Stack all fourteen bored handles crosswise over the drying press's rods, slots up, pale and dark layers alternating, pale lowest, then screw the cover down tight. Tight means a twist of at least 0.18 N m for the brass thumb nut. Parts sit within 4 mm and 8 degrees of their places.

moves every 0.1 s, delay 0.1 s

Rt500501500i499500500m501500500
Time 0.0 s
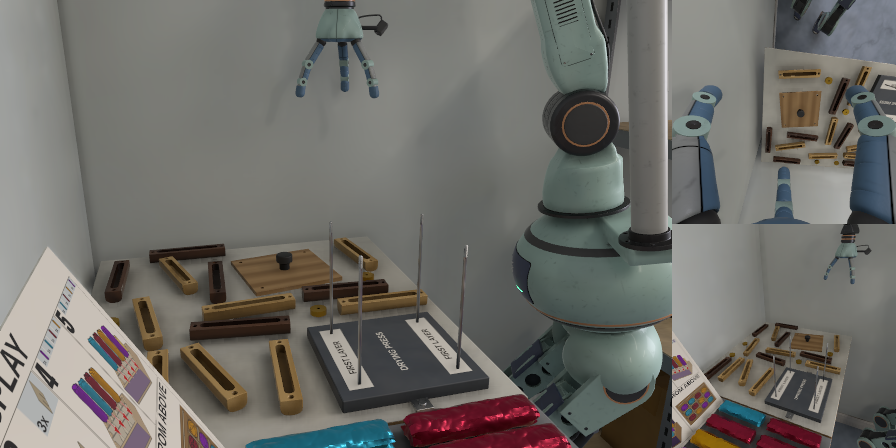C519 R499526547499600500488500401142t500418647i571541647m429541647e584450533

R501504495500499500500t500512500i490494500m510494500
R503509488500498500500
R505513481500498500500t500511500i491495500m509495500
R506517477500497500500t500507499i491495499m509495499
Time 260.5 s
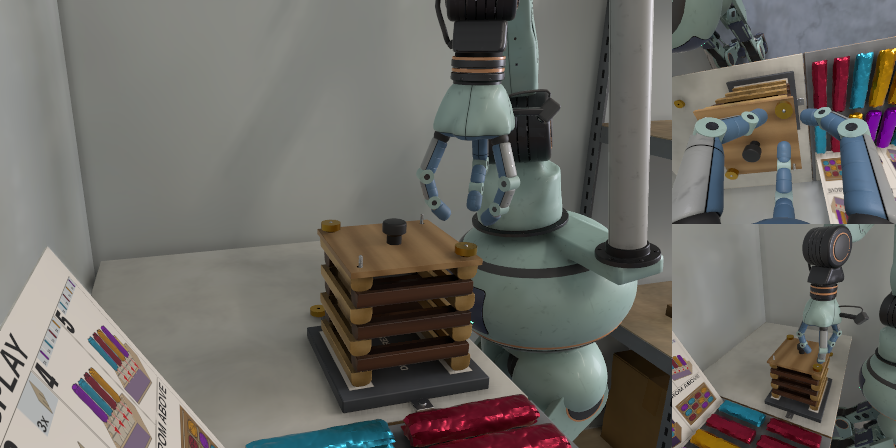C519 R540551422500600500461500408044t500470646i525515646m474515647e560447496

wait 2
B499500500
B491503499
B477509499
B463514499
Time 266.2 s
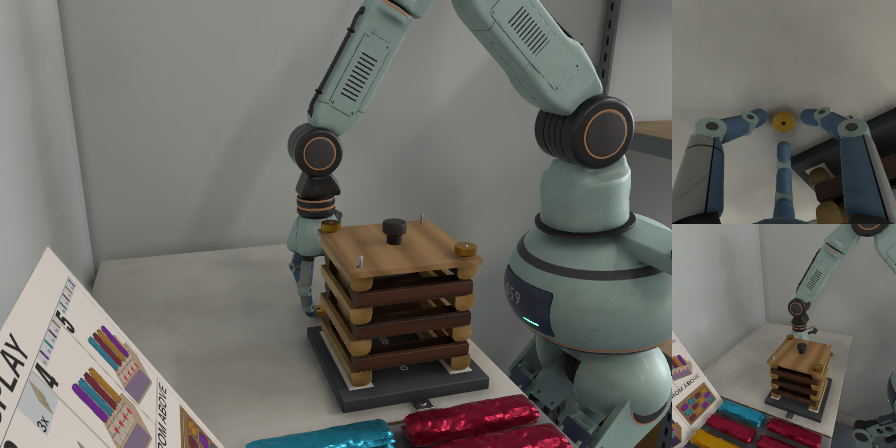C519 R491605469500600500567500426044t500470646i525515646m474515646e540472483

R500505500
hold
hold
Rt500510501i493495501m507496501
Rt500511501i493496501
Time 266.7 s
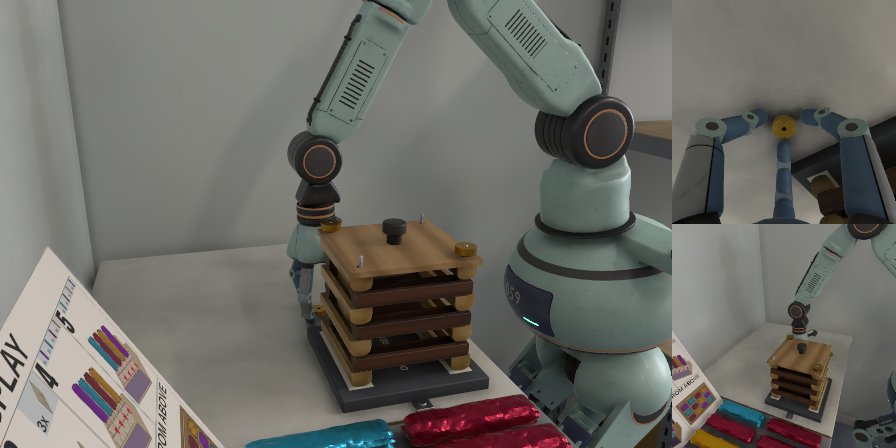C519 R491608469500600500567500426044t500470646i525515647m474515647e538474483

Rt500511500i493496500m507496500
Ri493496499m507496499
hold
Rt500502499i495497499m504497499
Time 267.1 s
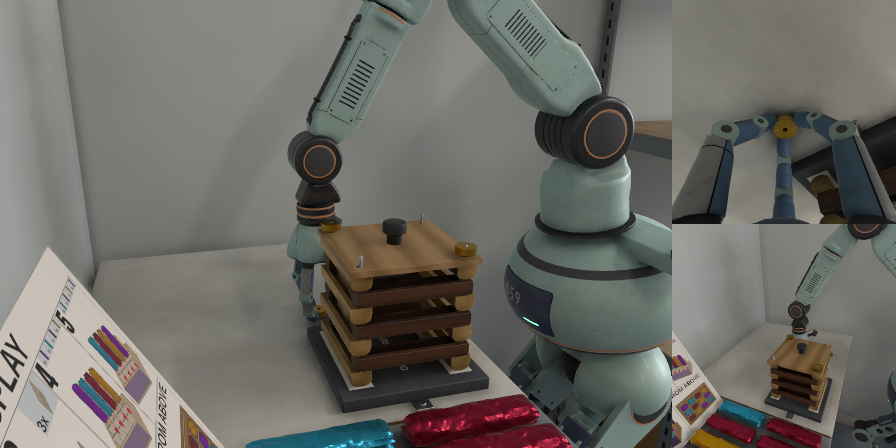C519 R491608469500600500567500426025t500481647i518511647m482511647e538474483

Rt500503499i493496498m507496499
Rt500505499i491495497m510495498
Rt500506499i489494496
Rt500508498i488494495m512495496
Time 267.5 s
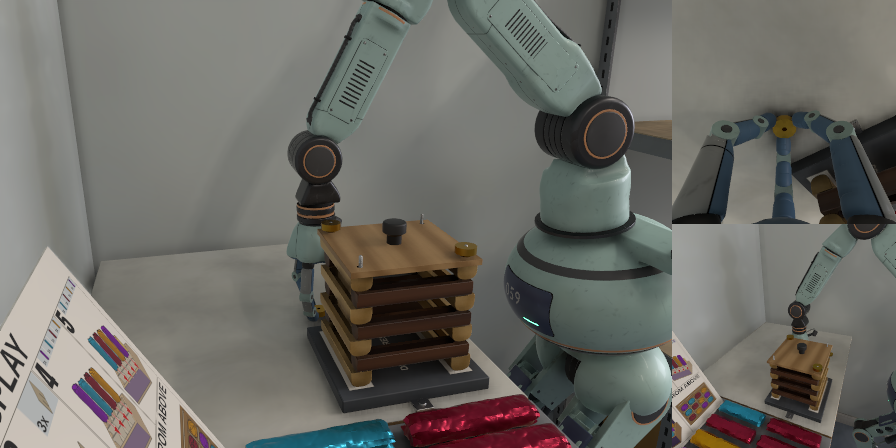C519 R491608469500600500567500426022t500481647i517509648m483509648e538474483

Rt500509497i487494494m514495494
Rt500510495i486494493m513496494
R500498500
R500486500
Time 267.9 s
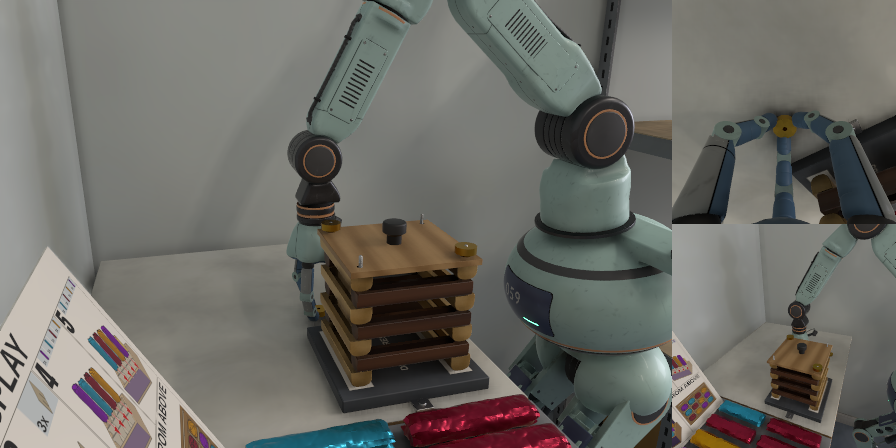C519 R491608469500600500567500426021t500483647i517510648m483510648e538474483

R500471500
R500457500
R500448500500498500500
R503445499500489500500
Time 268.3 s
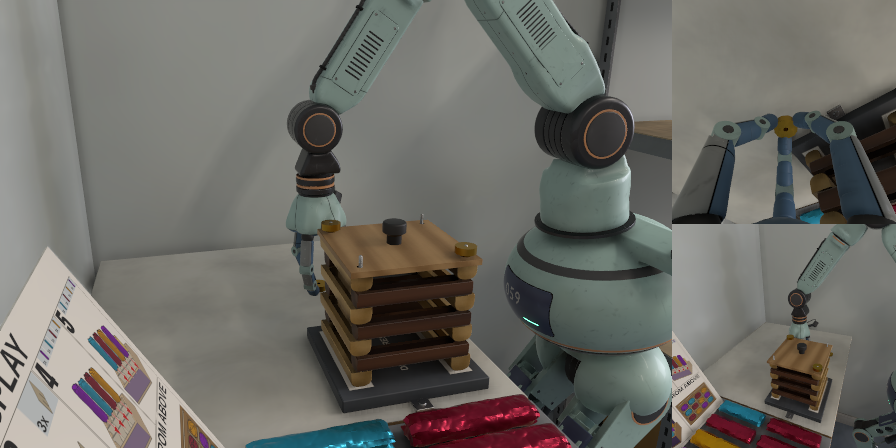C519 R491594469500600500568500426021t500483647i517510648m484511648e545468485

R507444497500479499500
R516448493500472499500
R526455489500469499500
R536462484500468500500
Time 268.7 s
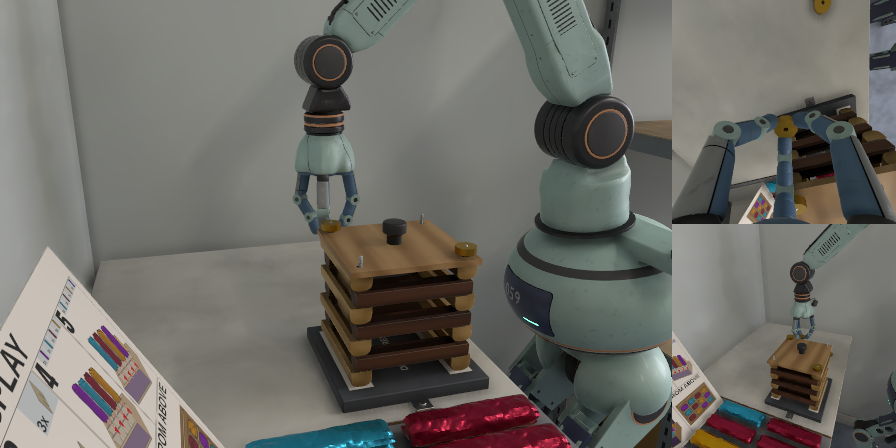C519 R496570467500600500588500452021t500483646i517510648m484511648e560457488

R542470482500468500500
R547477481500467499500
R549481480499467498500
R549484480499468499500
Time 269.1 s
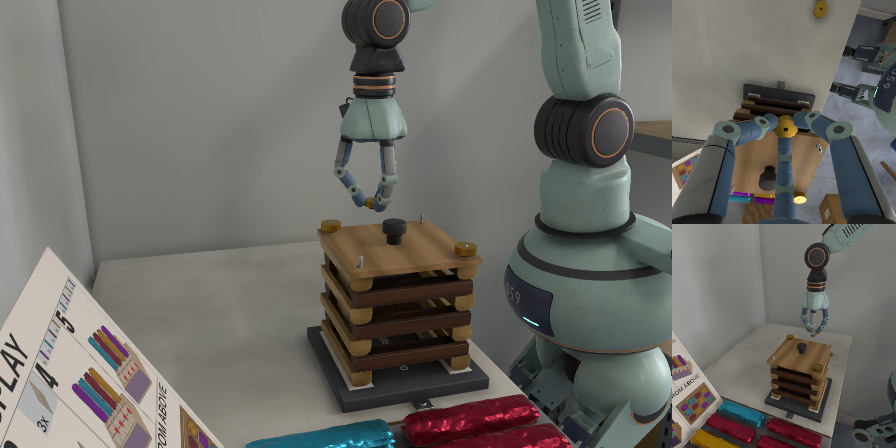C519 R512559461499600501600501493021t500483646i517510648m484511648e579449492

R547488482500470499500
R534499487500477499500
R519509492499484499500
R508509496499492499500
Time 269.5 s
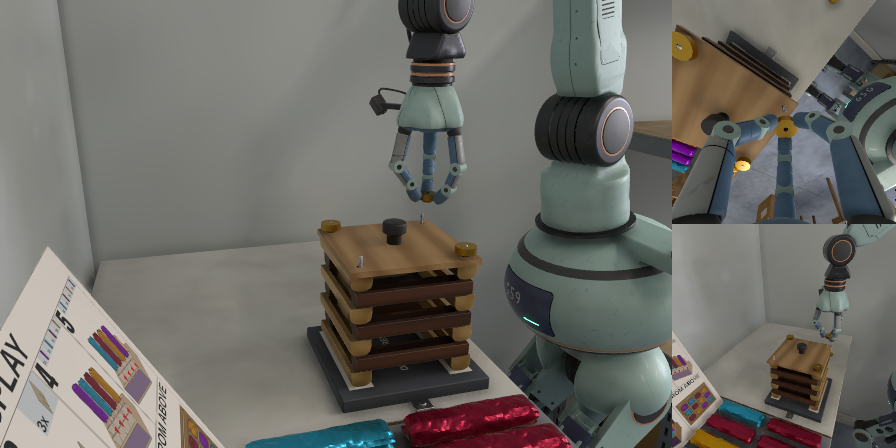C519 R532555454499600501593500538021t500483646i517510648m484511648e591447498

R503503498500497499500
R500500500
hold
hold
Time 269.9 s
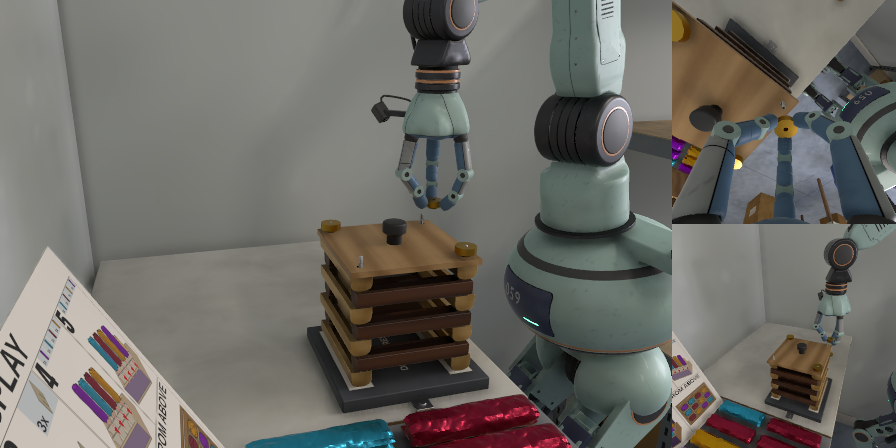C519 R533556453500600501591500542021t500483646i517510648m484511648e591447498

R496502502499501500500
R492503504
R492503505
R494503504500500501500
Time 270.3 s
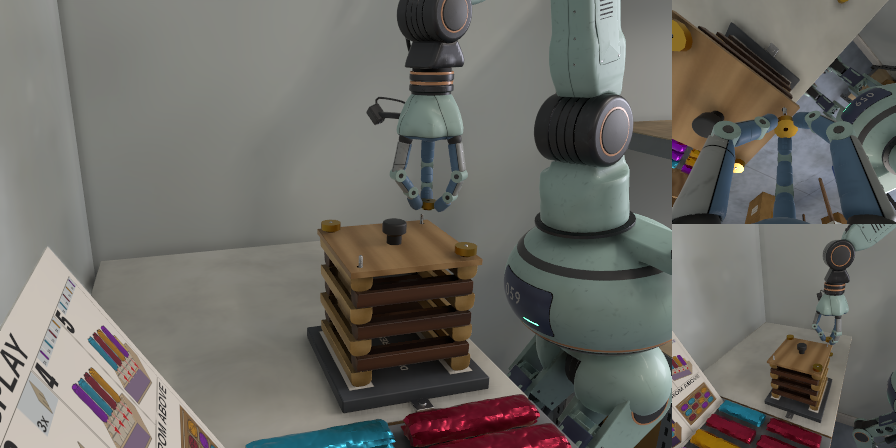C519 R531557454500600500591500542021t500483646i517510648m484511648e590447498

R497503502
R499504501
R499505500
R500505500
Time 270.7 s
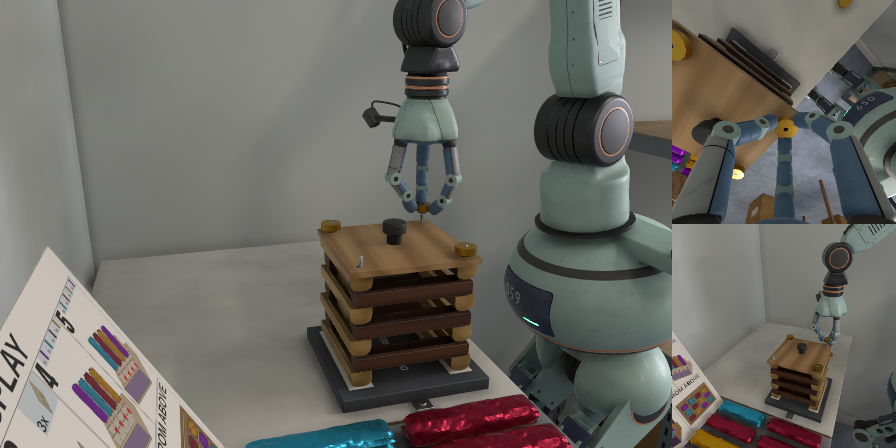C519 R530559455499600500591501542021t500483646i517510648m484511648e589447497

R500506500
R500507500
R500506500
R500505500
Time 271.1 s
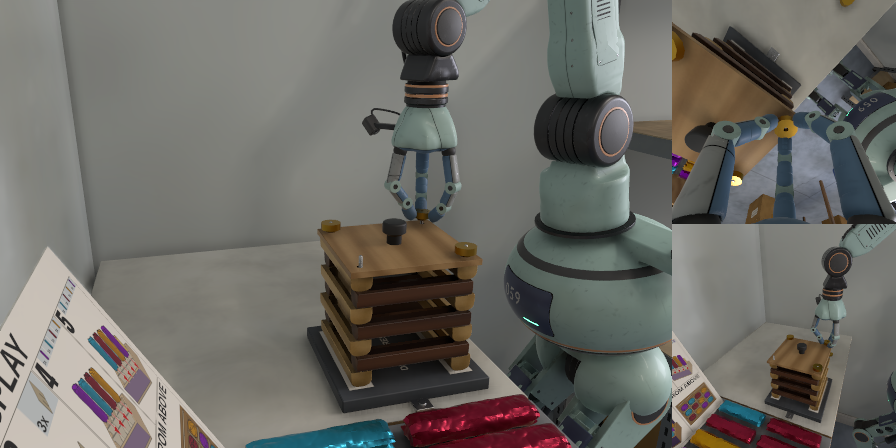C519 R530562455499600500591501542021t500483646i517510648m484511648e587447496

hold
Rt500499500i497498499m502497498
Ri495497498m503496497
Rt500499500i494495496m504494496
R500502500500504500500i491494495m506493495
R499501500500524500500t500502500i489493495m508493496
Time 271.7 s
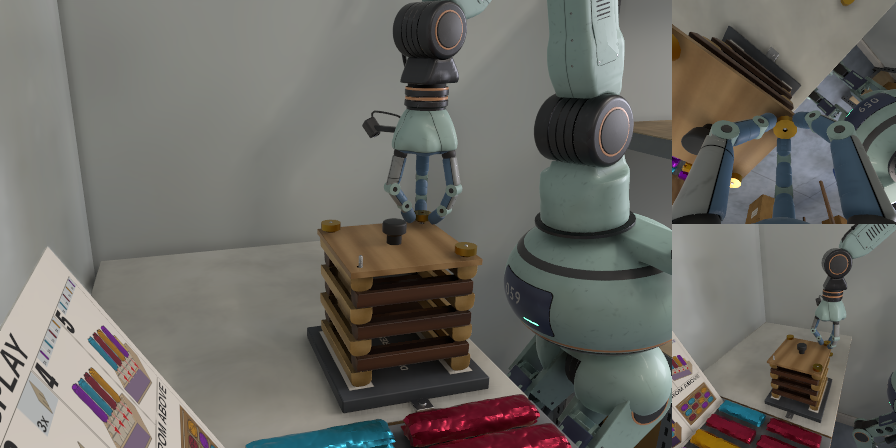C519 R530562455499600500591501542023t500481647i517510647m483510647e587447496

R499501500500545500500t500504499i488494495m511493495
R499500500500554500500
R499500500500556500500
R499501501500556500500
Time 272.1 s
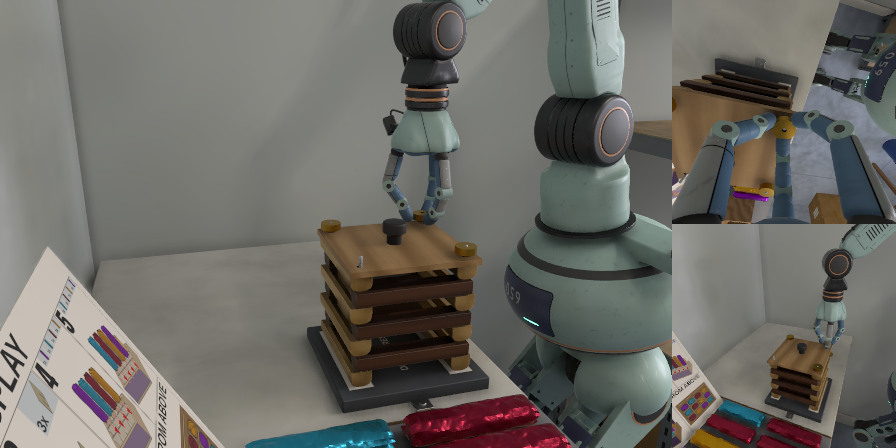C519 R530562455499600500599500488022t500481647i517508647m483508646e587447496

R499501501500556500500
R499500501500556500500
R499500501500556500500t500503499i496501500m503501501
R500501501500557500500t500505498i494501500m505501501
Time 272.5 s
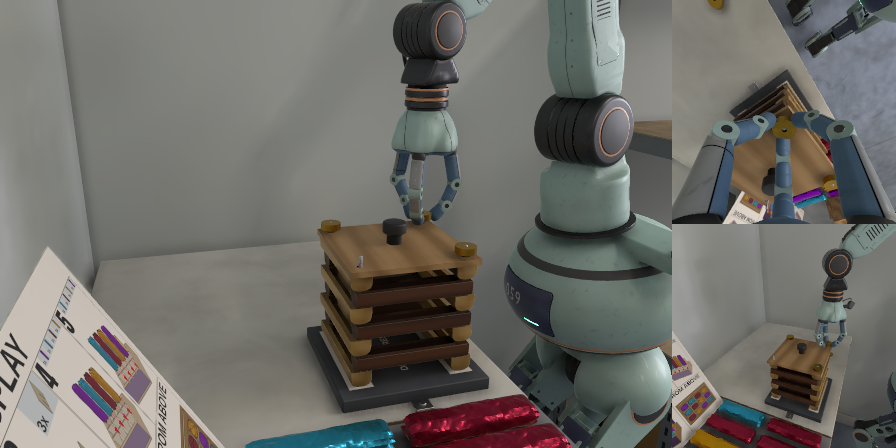C519 R530563455499600499559500419022t500481647i517508647m483508646e587447496

R500501501500556500500t500506497i492501499m507501500
R501501501500556500500t500508496i489500497m508498498
R501501500500557500500i487497495m509496496
R501500499500556500500t500507497i486496494m509494495
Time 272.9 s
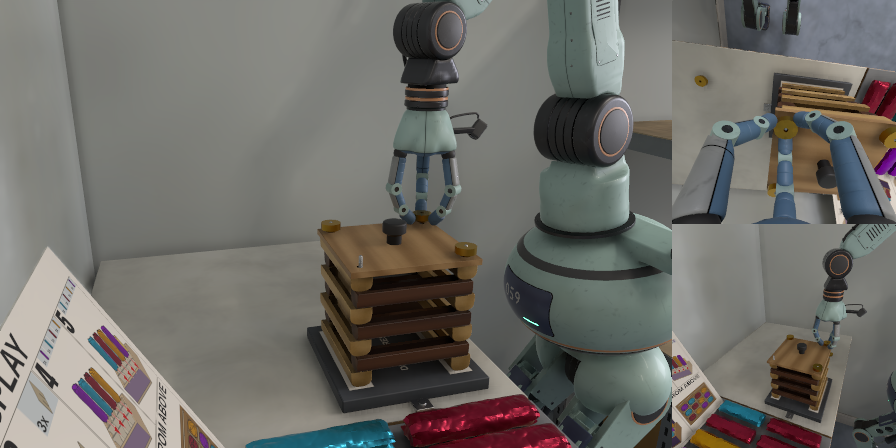C519 R530563456499600499479499402022t500483646i518511648m484511648e587447496

R501500499500556499500
R501500499500556499500
R500500499500556500500
R500500499500556500500
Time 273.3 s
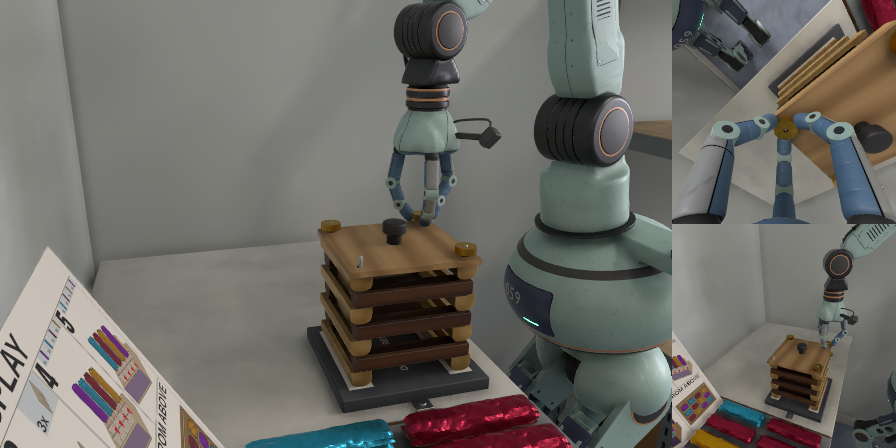C519 R531563456500600499413499451022t500483646i516511648m483510648e587447496

R500500499500556500500
R500500499500555500500
R500500499500555500500
R500500499500556500500
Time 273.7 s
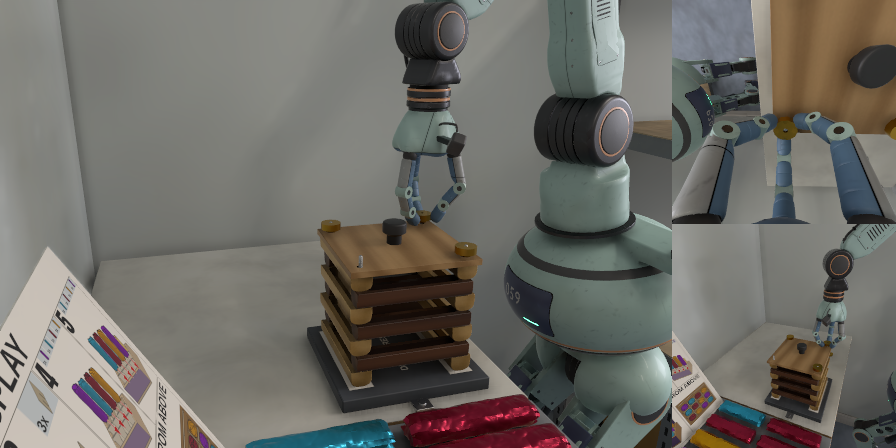C519 R531563455499600499405500531022t500483646i516511648m483510648e587447496

R499500499500556500500
R499500500500556500500
R499500500500556500500
R499500500500556500500
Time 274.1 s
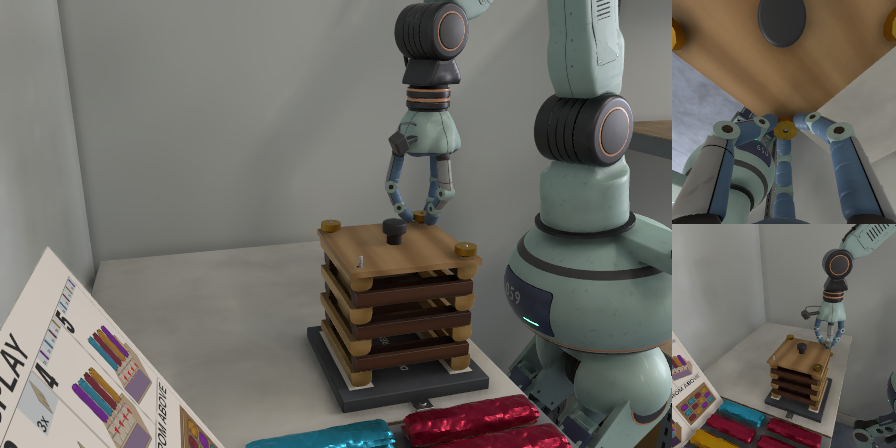C519 R530563455499600500460500592022t500483646i516512648m483510648e587447496

R499500500500556500500
R499500500500556500500
R499500500500552500500
R500500500500532500500
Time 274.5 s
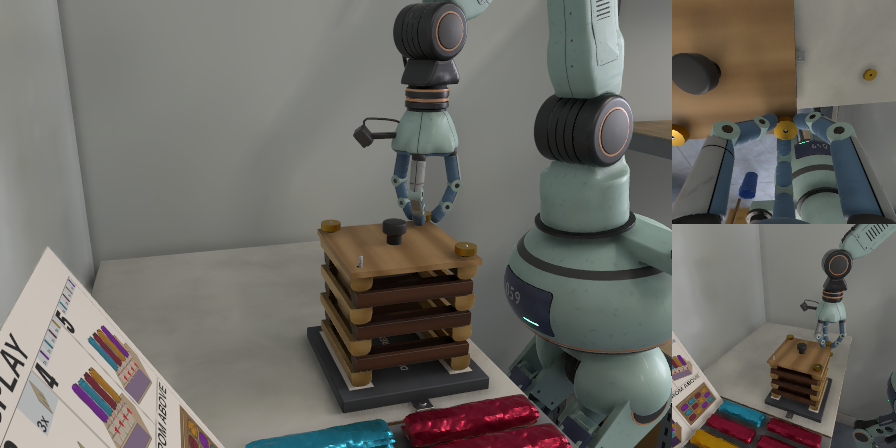C519 R530563455499600500532501595022t500483646i516512648m483510648e587447495

hold
R500500500500502500500
hold
Rt500500501i499497499m502499499
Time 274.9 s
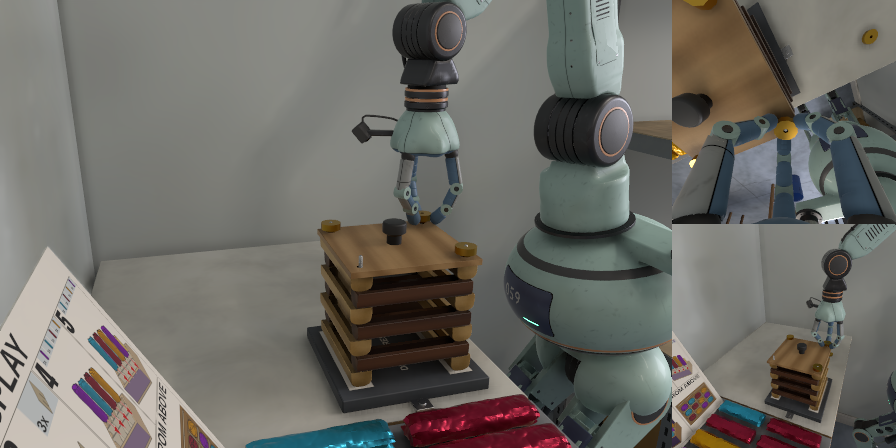C519 R530563455500600500566501575022t500483646i516512648m483510648e586447495

R501500501t500500501i500499500m501500500
R501500501500496500500t500499500i501501500m499500500
R501500501500477500500t500498499i502502500m498502500
R501500501500456500500t500496499i504503500m496503500
R500500501500446500500t500494499i504502499m496503499
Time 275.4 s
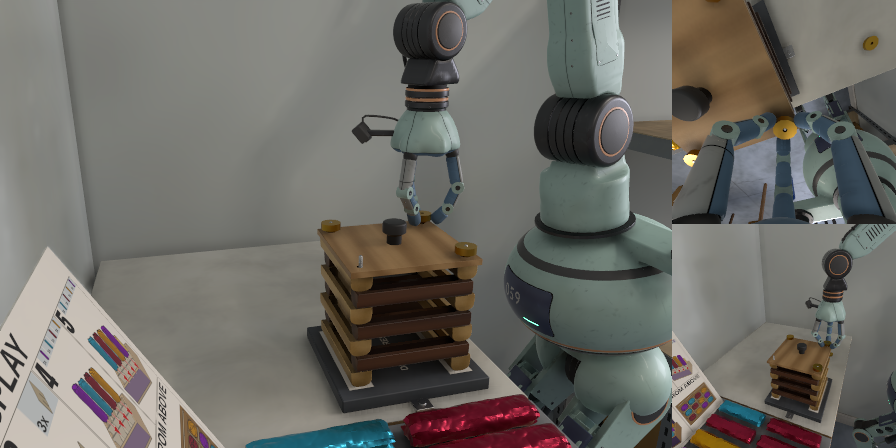C519 R530563455499600500554501584025t500481647i518512648m481510648e587447496

R500500500500445500500i503500499m498502499
R500500500500444500500t500498500i501499499m500500499
R500500500499444500500
R500500500499445500500
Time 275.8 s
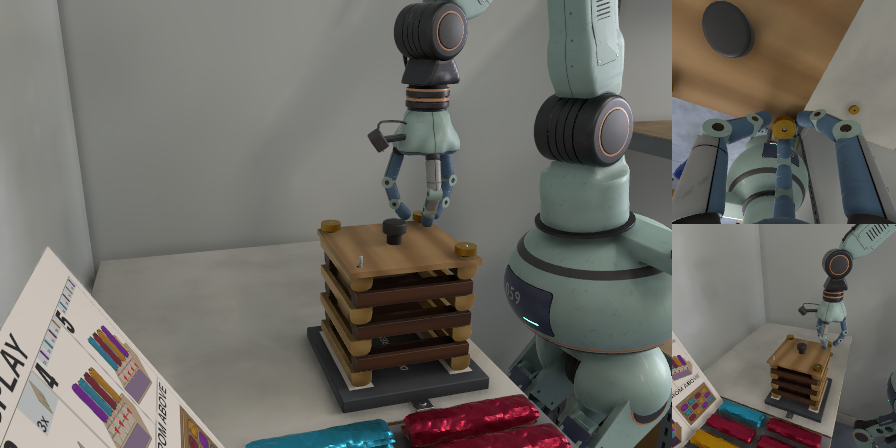C519 R530563455499600500475500597034t500475646i521513647m479513647e587447496

R500500500500444500500
R500500500500443500500
R500500500500444500500
R500500500500445500500
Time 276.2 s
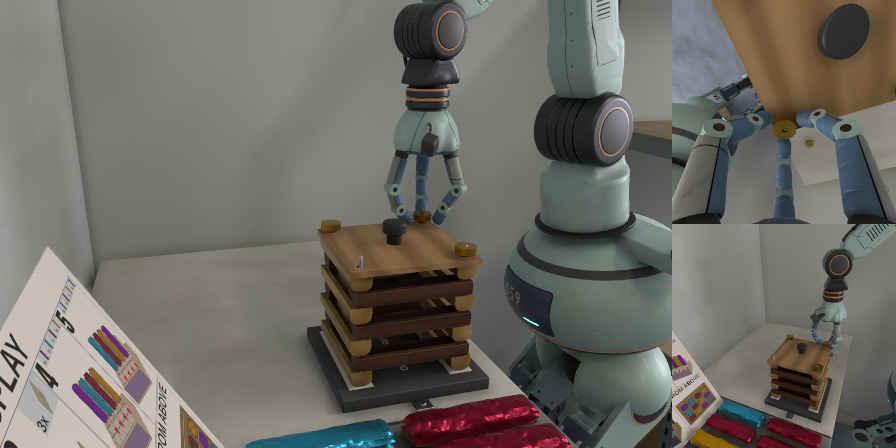C519 R530563455500600499411500547033t500476647i521513647m479512647e587447496

R500500500500444500500
R500500500500444500500i499499500
R500500500500445500500
R500500500500445500500
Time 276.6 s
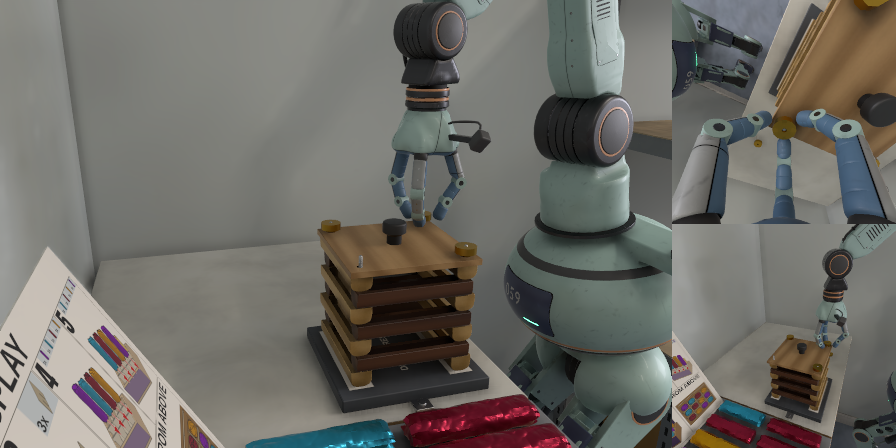C519 R530563455500600499406499465033t500476647i521513647m479512647e587447496

R500500500500444500500
R500500500500445500500
R500500500500444500500
R500500500500444500500
